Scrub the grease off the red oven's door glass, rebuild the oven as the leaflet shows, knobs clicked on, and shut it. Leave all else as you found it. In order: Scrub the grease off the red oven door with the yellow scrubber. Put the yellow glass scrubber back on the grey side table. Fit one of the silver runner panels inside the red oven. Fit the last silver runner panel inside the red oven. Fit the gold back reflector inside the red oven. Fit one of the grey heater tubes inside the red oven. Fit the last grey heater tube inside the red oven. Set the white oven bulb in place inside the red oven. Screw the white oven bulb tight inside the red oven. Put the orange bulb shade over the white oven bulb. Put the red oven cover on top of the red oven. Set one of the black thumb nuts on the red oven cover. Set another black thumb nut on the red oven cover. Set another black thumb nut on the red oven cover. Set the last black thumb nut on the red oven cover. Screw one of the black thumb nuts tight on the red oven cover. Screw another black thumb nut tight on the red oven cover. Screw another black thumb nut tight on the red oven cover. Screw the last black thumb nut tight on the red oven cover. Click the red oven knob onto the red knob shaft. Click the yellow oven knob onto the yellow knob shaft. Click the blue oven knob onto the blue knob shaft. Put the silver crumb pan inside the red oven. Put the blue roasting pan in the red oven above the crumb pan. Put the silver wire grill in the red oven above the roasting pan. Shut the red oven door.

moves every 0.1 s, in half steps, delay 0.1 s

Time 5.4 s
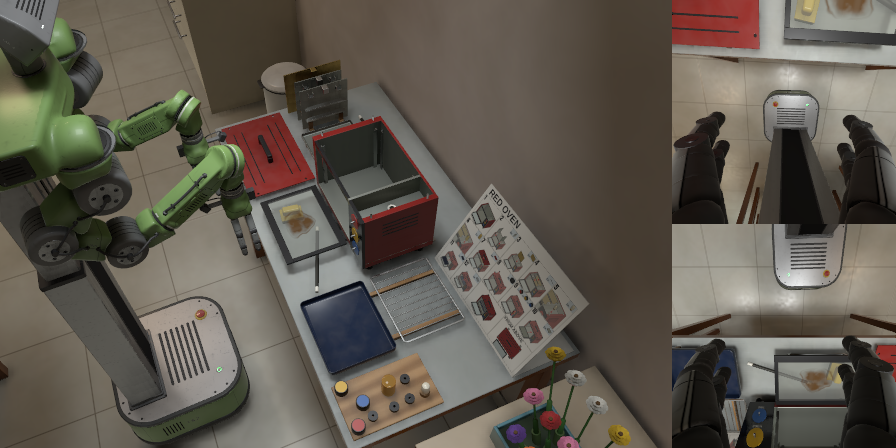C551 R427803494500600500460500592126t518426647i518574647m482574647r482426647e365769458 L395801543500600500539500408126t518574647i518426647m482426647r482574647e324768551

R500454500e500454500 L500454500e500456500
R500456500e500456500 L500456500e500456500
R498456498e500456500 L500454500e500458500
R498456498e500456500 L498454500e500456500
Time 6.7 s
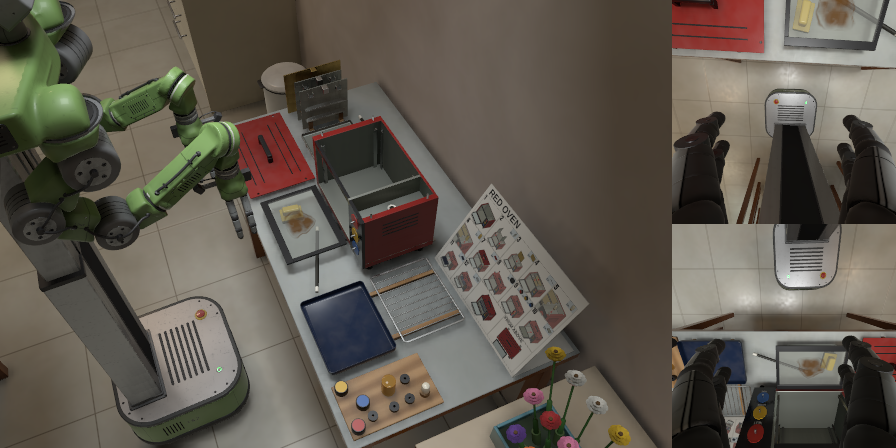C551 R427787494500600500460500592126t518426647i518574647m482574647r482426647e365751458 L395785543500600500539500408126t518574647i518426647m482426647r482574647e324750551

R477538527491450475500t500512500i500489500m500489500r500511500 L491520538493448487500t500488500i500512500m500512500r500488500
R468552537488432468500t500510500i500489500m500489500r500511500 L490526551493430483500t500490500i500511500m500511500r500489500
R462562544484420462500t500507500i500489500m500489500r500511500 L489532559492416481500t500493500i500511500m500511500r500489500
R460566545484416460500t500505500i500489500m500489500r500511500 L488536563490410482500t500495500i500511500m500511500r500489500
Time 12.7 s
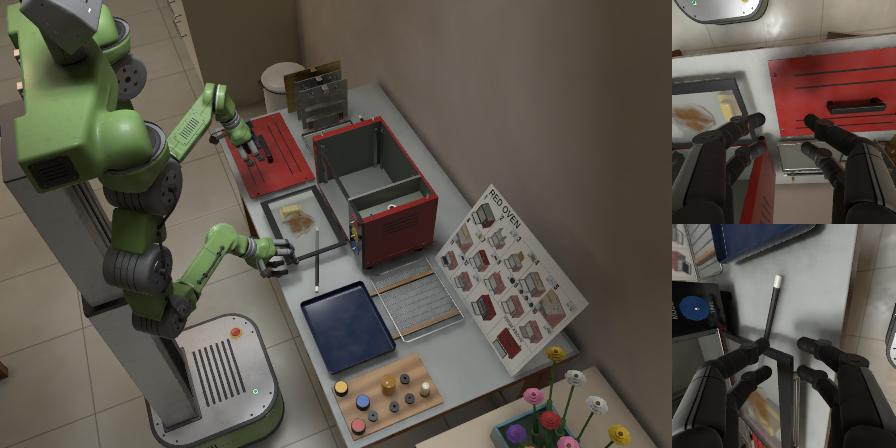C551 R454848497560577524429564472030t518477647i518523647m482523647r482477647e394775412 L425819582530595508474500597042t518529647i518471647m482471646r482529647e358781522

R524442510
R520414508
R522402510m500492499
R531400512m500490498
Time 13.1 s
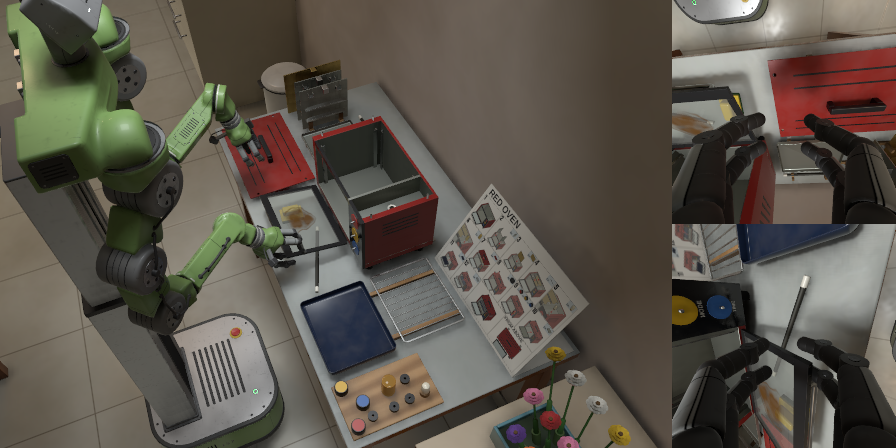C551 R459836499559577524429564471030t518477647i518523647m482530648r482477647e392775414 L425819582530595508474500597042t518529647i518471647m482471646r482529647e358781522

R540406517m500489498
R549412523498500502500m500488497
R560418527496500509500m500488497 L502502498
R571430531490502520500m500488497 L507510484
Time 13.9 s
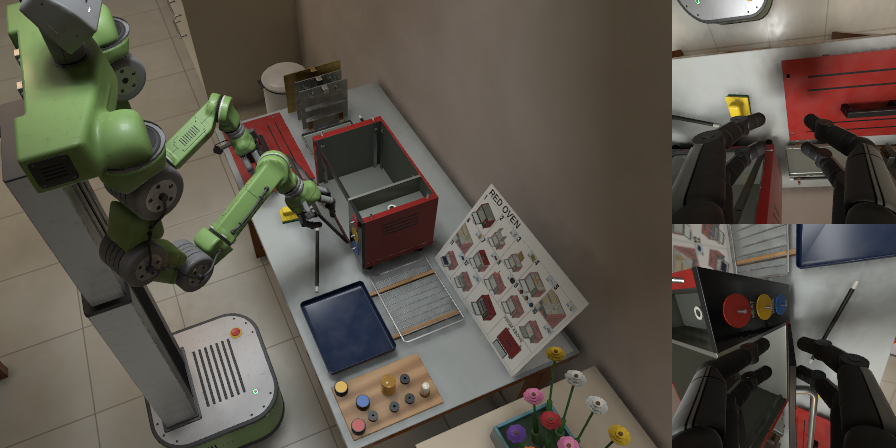C551 R482808508540590516416543466030t518477647i518523647m482520646r482477647e405772441 L430825574529595508474500597042t518529647i518471647m482471646r482529647e355781520

Rm500497500 L557552416
L558548423
Rm500499500 L557542436
R498500500m500501500 L546530454
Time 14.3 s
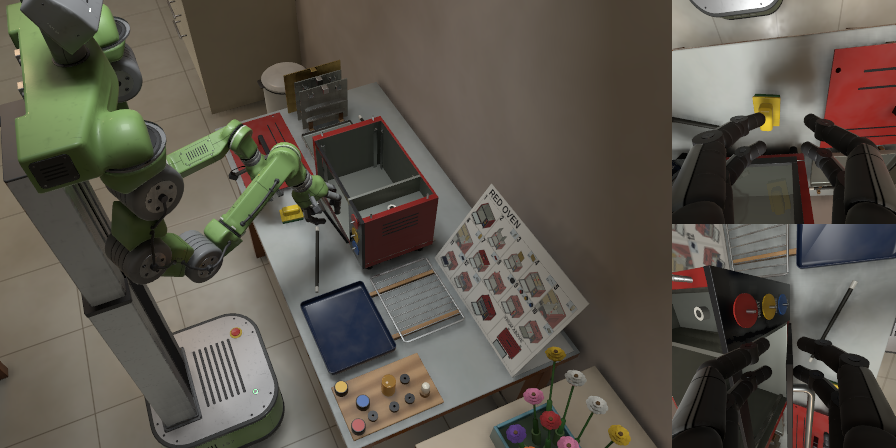C551 R484806509536592515415539465030t518477647i518523647m482518646r482477647e410770446 L441835557529595508474499597042t518529647i518471647m482471646r482529647e351781524

Rm500502500 L533520471
Rm500503500 L518510486
L505500495
R498498498m500502500 L498498498500500498500
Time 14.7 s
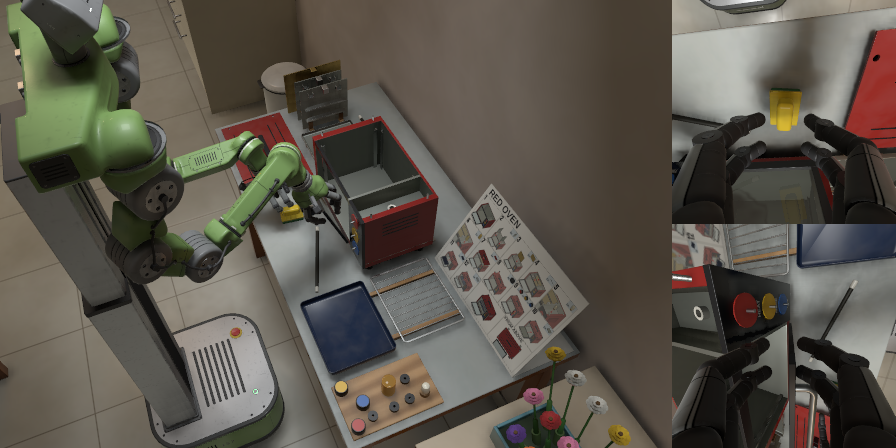C551 R484806509536592515415539465030t518477647i518523647m482521646r482477647e410770446 L448839552529595508474500597042t518529647i518471647m482471646r482529647e355782527

hold
Rm500501500
hold
Rm500499500
L502508500
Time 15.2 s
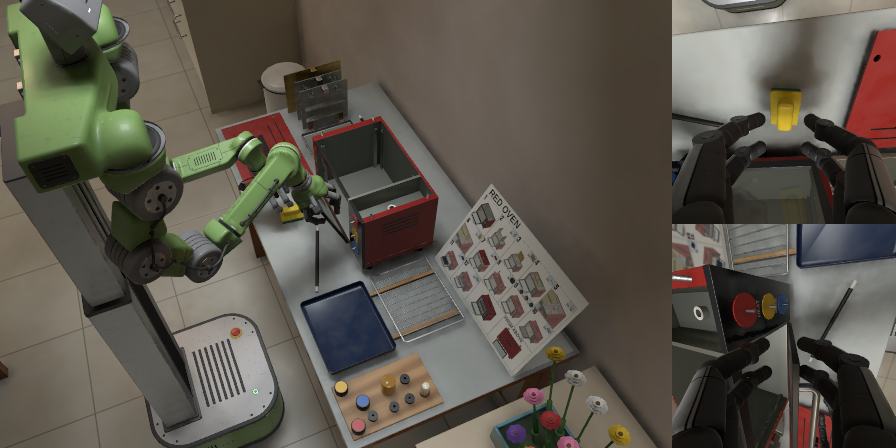C551 R483806509536592515415539465030t518477647i518523647m482524646r482477647e410770446 L447839552530595508474500597042t518529647i518471647m482471646r482529647e354782527

Rm500498500 L507522503500502500500
L511538506500504500500
Rm500497500 L515552505500504500500
L515554505
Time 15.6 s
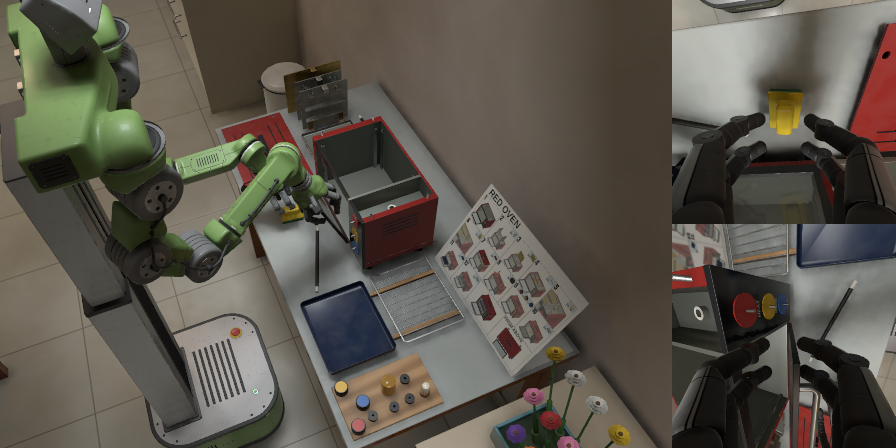C551 R483806509536592515415539465030t518477647i518523647m482524647r482477647e410770446 L449844553530595507476500597042t518529647i518471647m482471646r482529647e356783527

Rm500497500 L513542504
L508526500
Rm500496500 L502510500
hold
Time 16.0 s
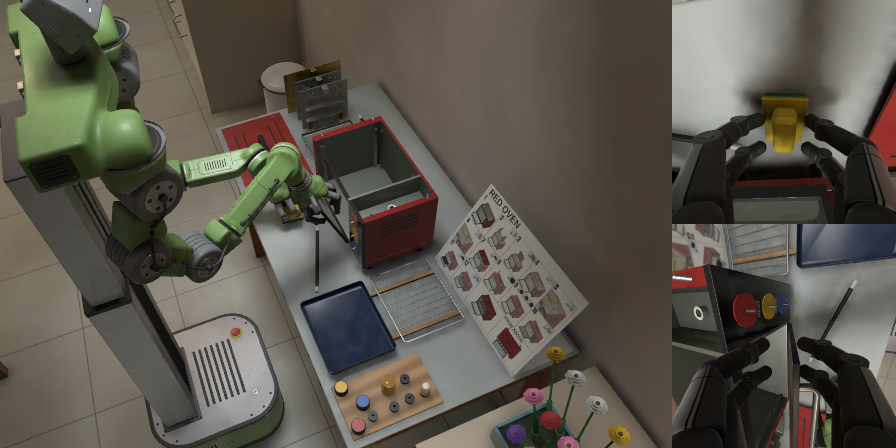C551 R484806509536592515415539465030t518477647i518523647m482524647r482477647e410770446 L452853553530595507476500597042t518529647i518471647m482471646r482529647e360783528

Rm500496499
hold
Lt500494500i500506500m500505501r500494500
L500500500500502500500t500488500i500512500m500510501r500489500
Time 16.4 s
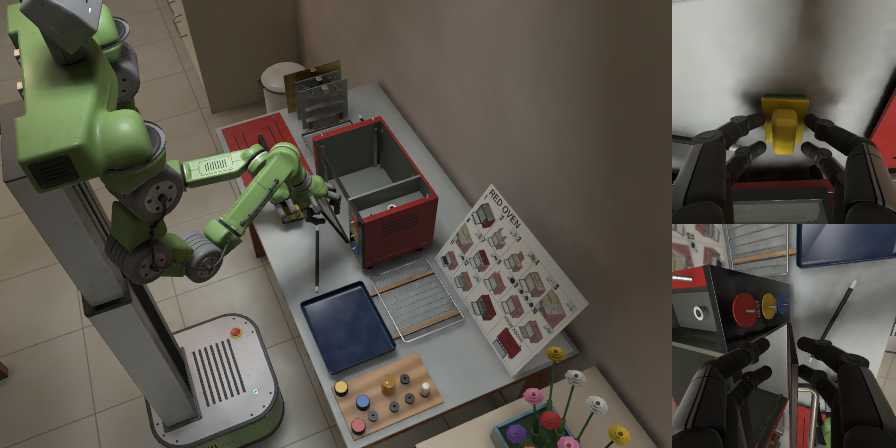C551 R483806509536592515415539465030t518477647i518523647m482522647r482477647e410770446 L452854553530595507477500597042t518529647i518471647m482472646r482529647e360783528

Rm500498499 Lt500487500i500513500m500512500r500488500
Lt500490500i500500499m500513500r500487500
L498504498500498500500t500490496i500514495m500509496r500491496
Lt500476489i500535484m500529485r500471485
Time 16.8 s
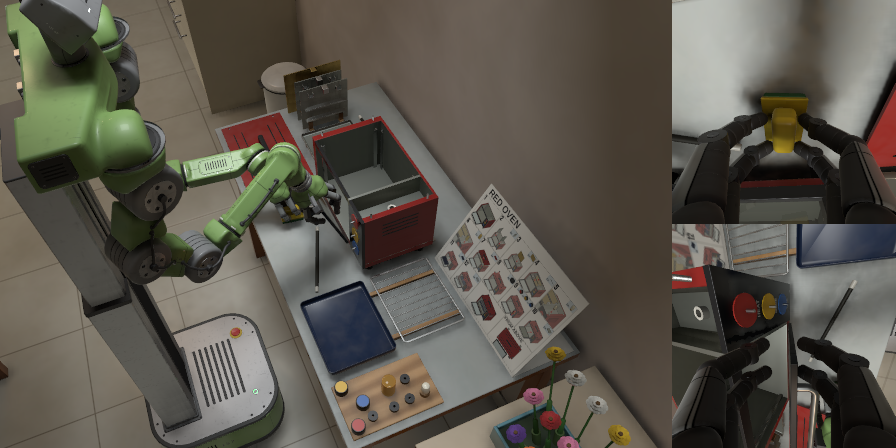C551 R483806509536592515415539465030t518477647i518523647m482522646r482477647e410770446 L452853554530595507477500597033t518522649i518473648m482480648r482518648e360783528

Lt500464479i500552469m500545469r500457469
Rm500499500 Lt500460476i500555464m500548465r500453465
Lm500547466r500454466
Lr500455467
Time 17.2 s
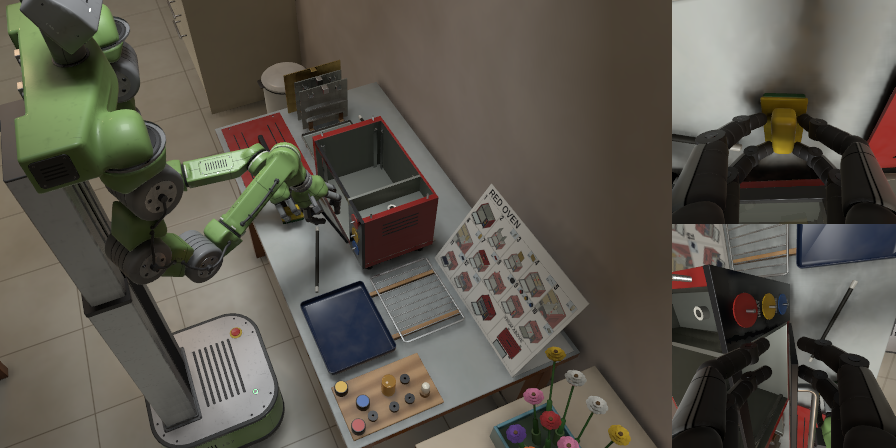C551 R484806509536592515415539466030t518477647i518523647m482523647r482477647e410770446 L452853553530595507477500597034t518523647i518473647m482482646r482517645e360783528

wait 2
L496492499
L489476498
L484454499t500463479i500553467m500545470r500457471
L474442503t500468484i500546475m500538478r500464479
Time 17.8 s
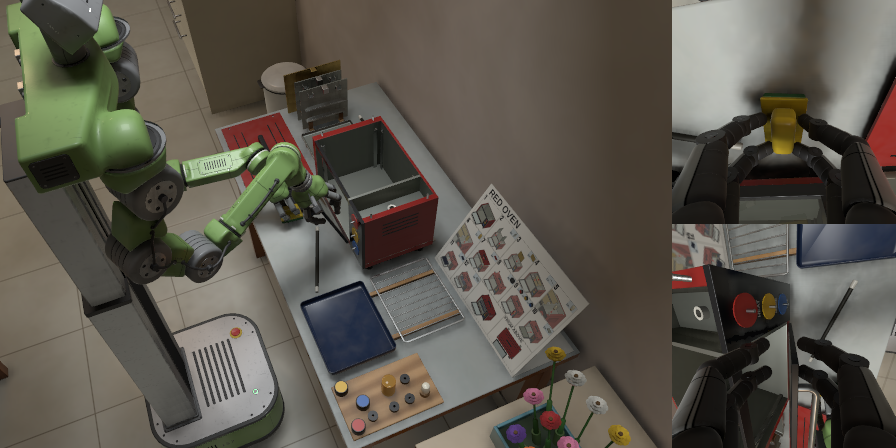C551 R484806509536592515415539465030t518477647i518523647m482523647r482477647e410770446 L452851553530595507477500597034t518523647i518473647m482482646r482517645e359783528

L461434518t500467483i500548473m500540476r500462477
L444434535t500463480i500552469m500544471r500458472
R489504494501500494500 L433436556t500460477i500555464m500547467r500455468
R471514487507500482500 L433442572
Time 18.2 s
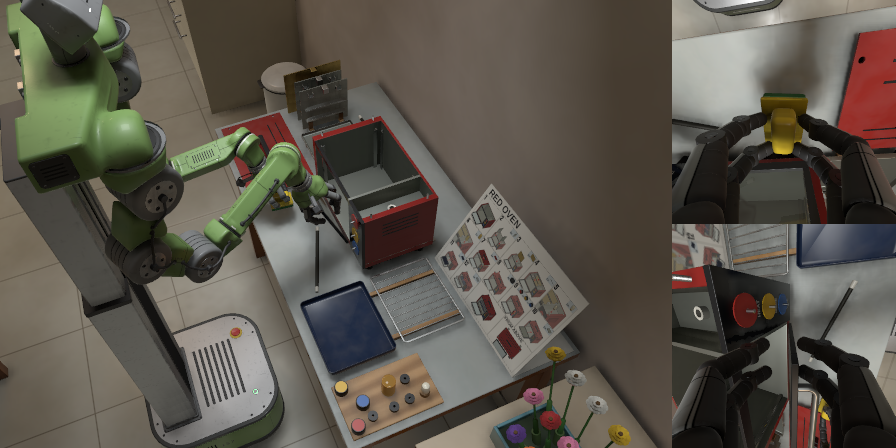C551 R483806509536592515415539465030t518477647i518523647m482523647r482477647e410770446 L443838557530595507477500597034t518523647i518473647m482482646r482517645e353782525

R449528477513502471500 L438450581
R431542469515502464500 L447460582
R426554468512500469500 L459472571
R433566470508498480500 L474482554
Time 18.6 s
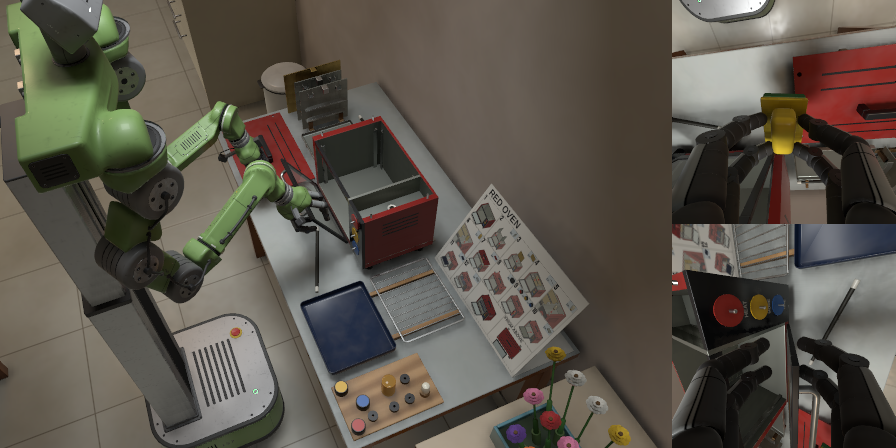C551 R474811505552583520423556469030t518477647i518523647m482523647r482477647e397774431 L431827574531595507477501597034t518523647i518473647m482482646r482517645e354781520

R444576476m500498499 L487492535
R455584480504500497500 Lt500463479i500553467m500545470r500457471
R467584486502500500500m500496499 Lt500468484i500546475m500538478r500464479
R473582489 Lt500470486i500544478m500535480r500467481
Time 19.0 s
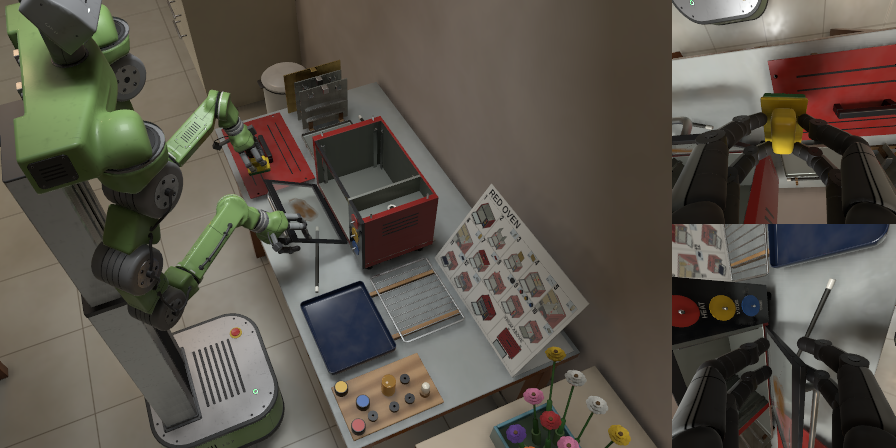C551 R462827500560576524429564471030t518477647i518523647m482526647r482477647e392774416 L427825582530595507477500597034t518523647i518473647m482482646r482517645e358781521

R482572493m500494499
R491558496m500493498
R496548499m500493498
R498540498m500492498
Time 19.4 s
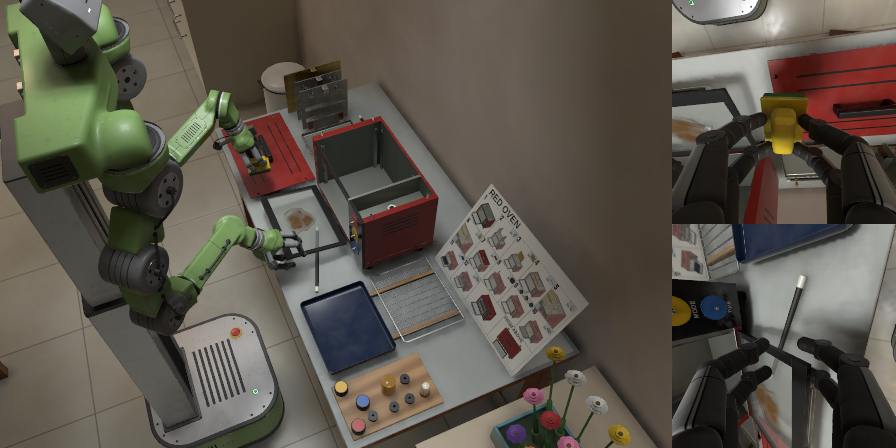C551 R458843499560576524429565471030t518477647i518523647m482526647r482477647e393776415 L427825582530595507477500597034t518523647i518473648m482481646r482517645e358781521

R491528496
R478514490
R464488485m500496499
R459452479m500501501
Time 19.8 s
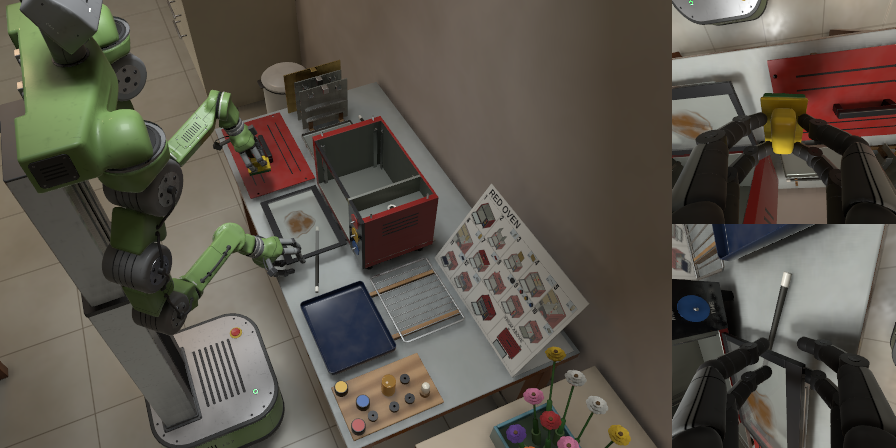C551 R456849498560576524429565471030t518477647i518523647m482519645r482477647e393776415 L427825582530595507477500597034t518523647i518473648m482481646r482517645e358781521

R486428470494500511500m500502501
R534426455487502529500m500503501
R569434446482502542500
R583446443480500545500
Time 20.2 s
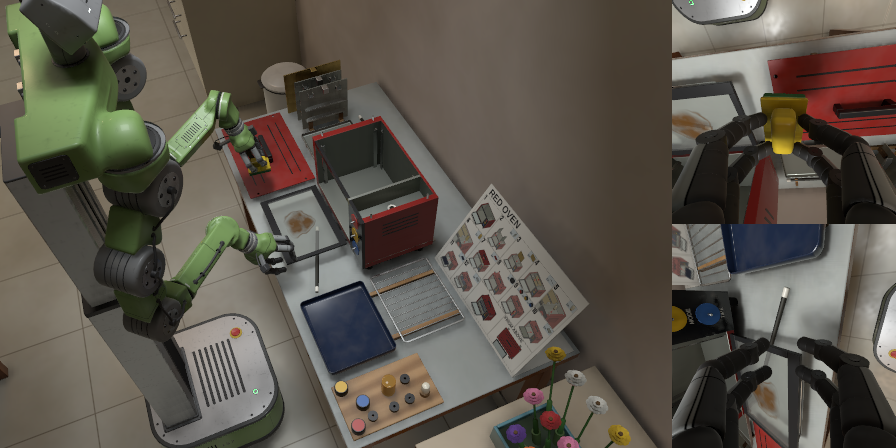C551 R454837491552583520423556469030t518477647i518523647m482521647r482477647e389772410 L427825582530595507477500597034t518523647i518473648m482481646r482517645e358781521

R577458448484498542500
R560472462488500531500
R536484477491500518500
R516492487496500509500
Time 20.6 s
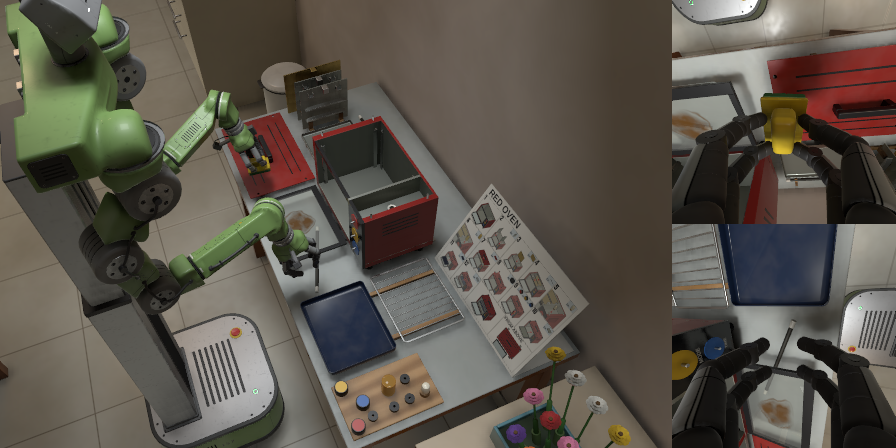C551 R468829481526596511411528464030t518477647i518523647m482522647r482477647e389773429 L427825582530595507477500597034t518523647i518473648m482481646r482517645e358781521

hold
hold
hold
L498498500
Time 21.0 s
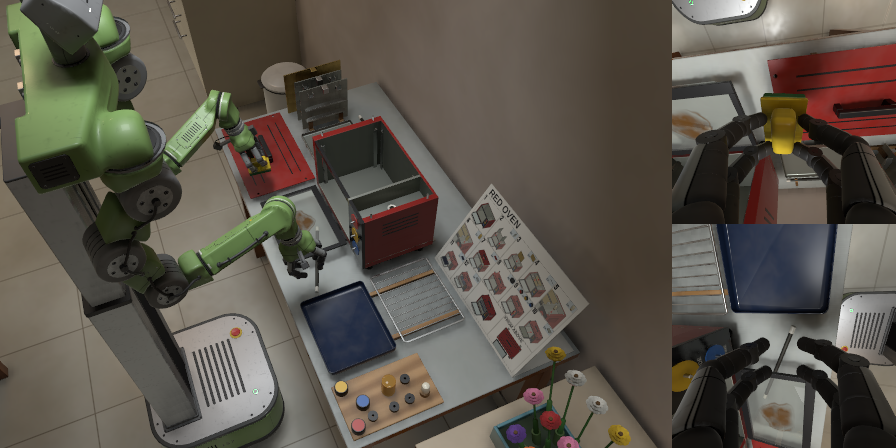C551 R470828479522597509410524464030t518477647i518523647m482523647r482477647e392773432 L427825582530595507477500597034t518523647i518473648m482481646r482517645e358781521

L502498498
R500500500 L513502483500498500500
L528508464500496500500
L545514438500492500500
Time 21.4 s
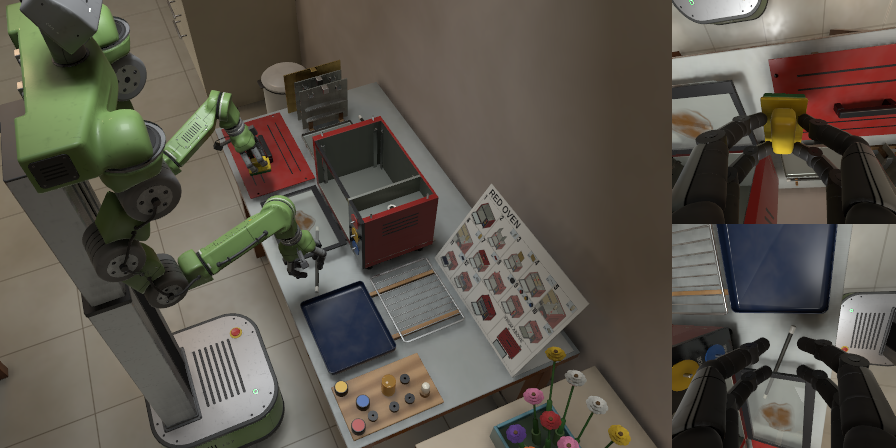C551 R470828479522597509410524464030t518477647i518523647m482523647r482477647e392773432 L428825581530595507476500597034t518523647i518473648m482481646r482517645e357781522

L563518416500488498500t500469485i500546476m500538478r500464479
L573524402500486498500
L575530402500486498500t500465481i500550470m500542473r500460474
L560536421500490498500t500462479i500554466m500546469r500457470
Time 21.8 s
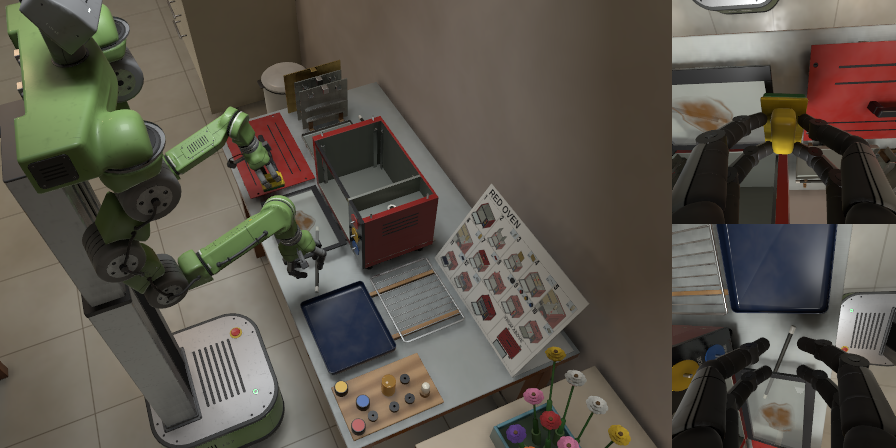C551 R470828479522597509410524464030t518477647i518523647m482523647r482477647e392773432 L441830564529595510468500595034t518523647i518473648m482482646r482517645e354781524

L541542447500494498500t500461477i500555463m500547466r500455468
L519540472498496498500
L504530489
L498516498
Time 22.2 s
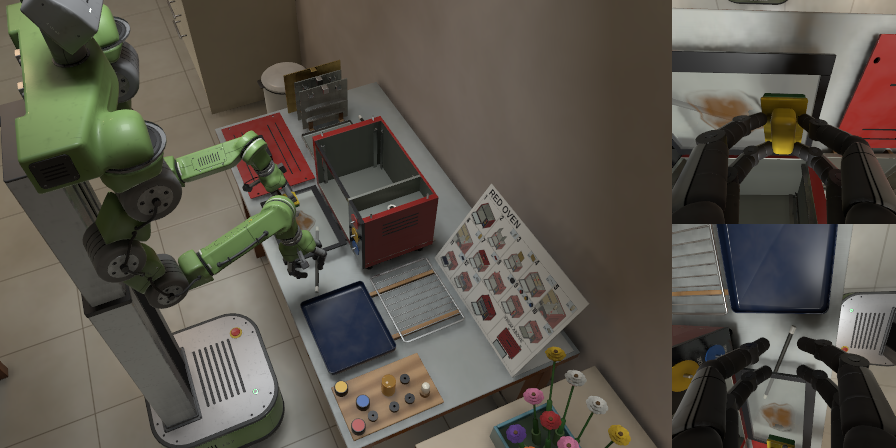C551 R471828479522597509410524464030t518477647i518523647m482523647r482477647e392773432 L450838552528595512463499593034t518523647i518473647m482482646r482517645e357782528

L498504500t500465481i500550470m500542473r500460474
Lt500467483i500548473m500540476r500463477
Lt500464480i500552468m500543471r500459472
L498502498t500460477i500555463m500547466r500455467
